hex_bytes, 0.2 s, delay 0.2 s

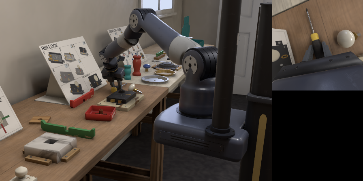R -91 485 1775, 18 87 46, 93 0 -37, 32. Base. Camera 1266, 1 27 96, 100 -2 0

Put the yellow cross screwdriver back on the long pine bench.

80080080080080080093E800800800
